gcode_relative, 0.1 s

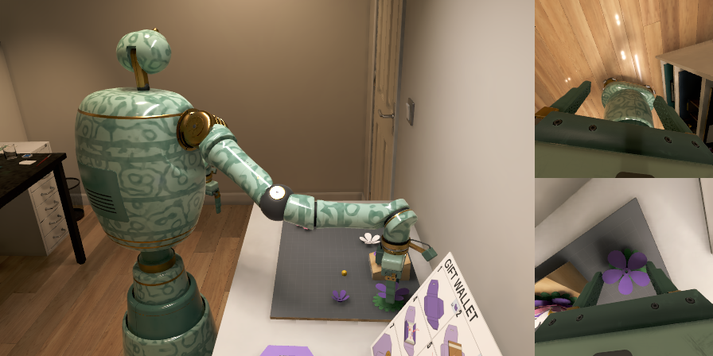R 113 -785 870, 1 0 -100, -98 -21 -1, 74. L 394 120 754, 0 0 -100, 0 -100 0, 110. Base. Camera -833 -1096 1611, 74 54 -40, 57 -82 -5

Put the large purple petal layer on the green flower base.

T1 G91 G1 X-1.2 Y2.0 Z-0.7 A0.2 B0.1 C-0.3 S73.4
